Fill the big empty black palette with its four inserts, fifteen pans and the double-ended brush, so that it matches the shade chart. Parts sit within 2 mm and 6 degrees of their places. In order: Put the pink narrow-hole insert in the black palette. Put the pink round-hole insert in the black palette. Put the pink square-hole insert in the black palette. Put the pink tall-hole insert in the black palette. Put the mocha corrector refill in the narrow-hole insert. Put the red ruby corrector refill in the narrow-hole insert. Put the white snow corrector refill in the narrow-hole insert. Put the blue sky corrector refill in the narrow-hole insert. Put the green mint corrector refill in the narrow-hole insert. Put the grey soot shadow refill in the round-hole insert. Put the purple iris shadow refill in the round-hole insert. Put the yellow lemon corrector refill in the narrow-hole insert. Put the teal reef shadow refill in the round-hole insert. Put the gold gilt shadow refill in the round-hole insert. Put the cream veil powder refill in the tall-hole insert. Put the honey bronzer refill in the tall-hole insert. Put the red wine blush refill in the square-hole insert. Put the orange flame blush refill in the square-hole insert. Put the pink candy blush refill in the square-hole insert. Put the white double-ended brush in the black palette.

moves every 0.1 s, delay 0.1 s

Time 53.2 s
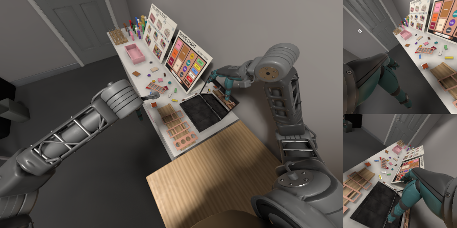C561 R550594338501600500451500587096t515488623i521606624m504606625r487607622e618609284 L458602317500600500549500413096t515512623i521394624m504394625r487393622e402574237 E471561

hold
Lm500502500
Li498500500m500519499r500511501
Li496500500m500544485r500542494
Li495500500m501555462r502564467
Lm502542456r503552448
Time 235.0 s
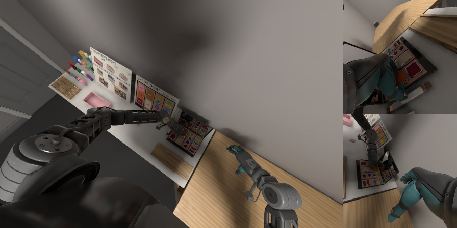C569 R582657248500600500483500598096t515488623i521606624m504606625r487607622e575625137 L511722300505599509417499556020t517478607i517430607m507456563r490458556e415629295 E535569

L499502500495501503500t500496499i501505499r500499500
L500502500496501503500t500499500i500502500
Lt500501500i500499500r500501500
Lt499503500i499497500r500501500
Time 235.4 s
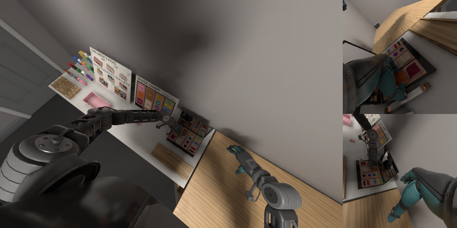C569 R582657248500600500482500598096t515488623i521606624m504606625r487607622e575625137 L511722300503600504418500557021t517478607i517429607m507456563r490457556e417629295 E535569

Lt499504500i499497500
Li500497500
L500501500
L500496500i500498501
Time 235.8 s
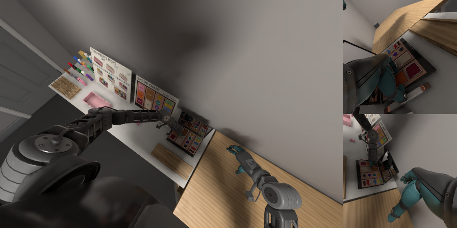C569 R582657248500600500482500598096t515488623i521606624m504606625r487607622e575625137 L511722300502600504418500557025t516481606i517427607m507456563r490458556e417629295 E535569

L499492500i500498501
L499492501m500500502r500500502
Lt500499500m500501506r500501505
Lm500500506r500501505
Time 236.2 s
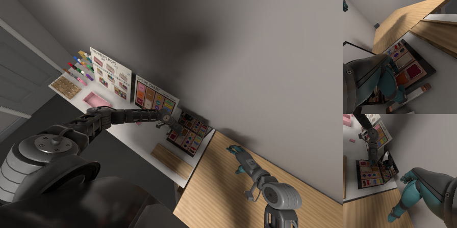C569 R582657248500600500482500598096t515488623i521606624m504606625r487607622e575625137 L511720300502600504418500557027t516482607i517425608m507456565r490458558e416629296 E535569

Li499500500m500500506r500501506
Lm500500506r500501505
L494498501t500501500i499499500r500501504
L483494504500501500500i500499500e485491505
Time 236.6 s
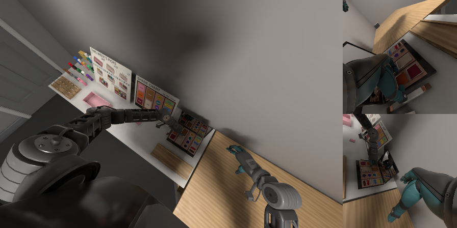C569 R582657248500600500483500598096t515488623i521606624m504606625r487607622e575625137 L510719300502600504418500557026t516481607i516425608m507456573r490460565e415628296 E535569

L466492509501503500500r500500501e473485506
L452492514501504499500e463480505
L444494514501505498500
L441496515501505498500
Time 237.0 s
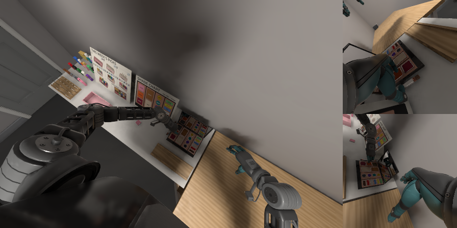C569 R582657248500600500482500598096t515488623i521606624m504606625r487607622e575625137 L493716304504600505421500561027t516482607i516424608m507456574r490460566e402621298 E535569

L441498515501505499500
L441499516501505499500
L442501515501505499500
L441502515501505499500
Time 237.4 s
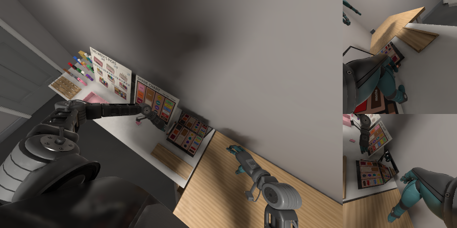C569 R582657248500600500482500598096t515488623i521606624m504606625r487607622e575625137 L470716311506600507425500566027t516482607i516424608m507456574r490460566e388612296 E535569

L441504515501505499500
L441505516502505499500
L446507515501504499500
L452509513501504499500e491491498
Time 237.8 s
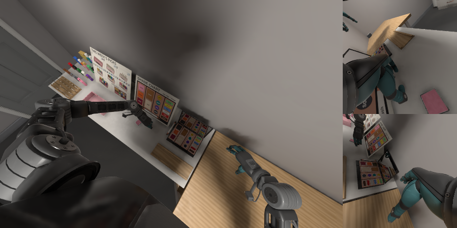C569 R582657248500600500482500598096t515488623i521606624m504606625r487607622e575625137 L449717316508599508429500571027t516482607i516424608m507456574r490460566e380606294 E535569

L463509510501503499500
L474508507501502499500
L486505503
L494503501500501500500
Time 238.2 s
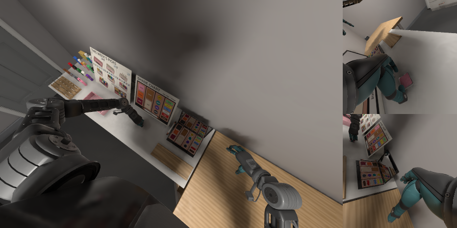C569 R582657248500600500482500598096t515488623i521606624m504606625r487607622e575625137 L436720320510599509432500573027t516482607i516424608m507456574r490460566e379605293 E535569

hold
hold
hold
L500505500
L500509499
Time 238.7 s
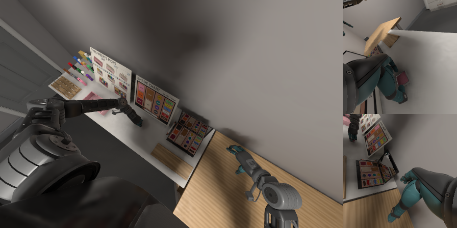C569 R582657248500600500482500598096t515488623i521606624m504606625r487607622e575625137 L435720320510599509433500574027t516482607i516424608m507456574r490460566e379605293 E535569

L500510499
L500506500t501495500i501505500
L500503501
Li501505500
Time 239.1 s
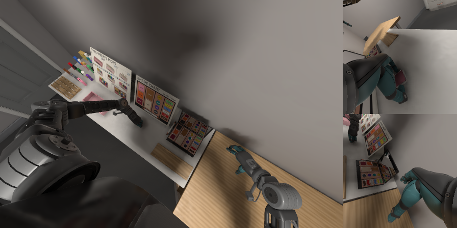C569 R582657248500600500482500598096t515488623i521606624m504606625r487607622e575625137 L435724320510599509433500574022t517479607i517427608m507456574r490460566e381608293 E535569

Lt500501500i500502500
Lt499501499i500502499
Lt499498499i500504499m500500497r500499498
L500499500t500495498i501505498r500500497
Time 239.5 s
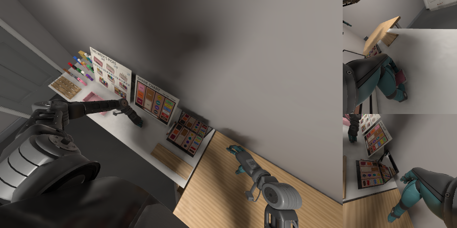C569 R582657248500600500482500598096t515488623i521606624m504606625r487607622e575625137 L435724320510599509433500574022t516480606i517429607m507456573r490460565e381608293 E535569

L500494500m500500497r500500497
L502489499t501493499i501506499m500500497r500500497
L512487497501499500500t501494499m500500497r500500497
L526489493501498500500m500500497
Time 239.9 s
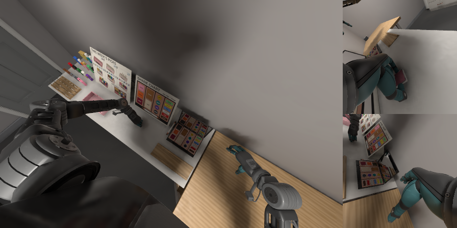C569 R582657248500600500482500598096t515488623i521606624m504606625r487607622e575625137 L435721320510599509432500574020t516478606i517430607m507456570r490460562e379605293 E535569

L542490488502496500500i501507498m500500497r500499497
L553490484502495500500
L559491481503495500500m500500497r500499497e512507507
L561494481503495500500
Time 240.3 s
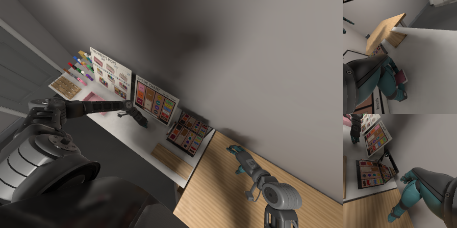C569 R582657248500600500483500598096t515488623i521606624m504606625r487607622e575625137 L453717315509599512428498570020t517478607i517430608m507456566r490459558e381606295 E535569

L561495482503495499500
L561496482503495499500t500494498m500499498r500499499
L560497483503495500500
L561499485503495500500
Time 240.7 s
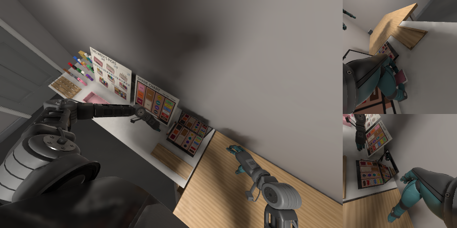C569 R582657248500600500483500598096t515488623i521606624m504606625r487607622e575625137 L477716308508598517424495565020t517478607i517430608m507456564r490458556e390614296 E535569

L562500488503495499500
L562501492503495499500
L557503498503496500500
L550505504503496500500
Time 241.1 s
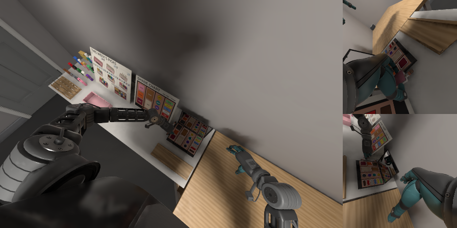C569 R582657248500600500483500598096t515488623i521606624m504606625r487607622e575625137 L504716304508597522419493559021t517478607i517430608m507455563r490458556e406625296 E535569

L538506510502497500500
L527506514501497500500
L516505515501498500500
L508504512
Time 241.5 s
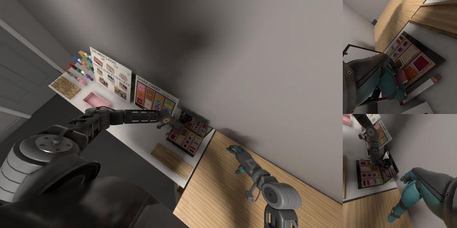C569 R582657248500600500483500598096t515488623i521606624m504606625r487607622e575625137 L516719308506597524417492555021t517478607i517430608m507455563r490458556e417629295 E535569

hold
L501500502
L500500500501500500500
hold
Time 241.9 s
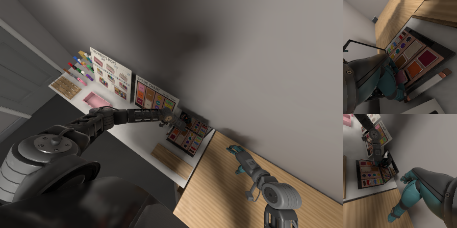C569 R582657248500600500482500598096t515488623i521606624m504606625r487607622e575625137 L517719310506597525417491555021t517478607i517430608m507455563r490458556e418629296 E535569

hold
hold
L500503500499499500500
L500505500498499501500
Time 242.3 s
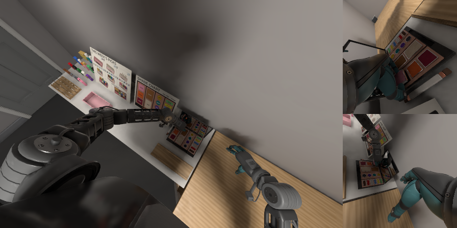C569 R582657248500600500482500598096t515488623i521606624m504606625r487607622e575625137 L517720310506597525417491554021t517478607i517430608m507455563r490458556e418630296 E535569

L500506500
L500504501
L501503500
L502501499499500499500
